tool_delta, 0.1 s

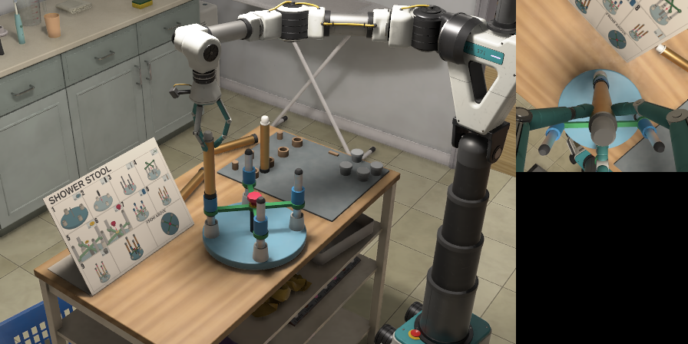R -136 1039 1771, 2 100 3, 38 -3 92, 23, tips 0 -17 197, 16 10 198, -15 10 198. Base. Camera 1383, 0 54 84, 100 0 0

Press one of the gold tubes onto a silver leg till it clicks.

R501500514499500500529t500537484i451472470m549471470 B500500500
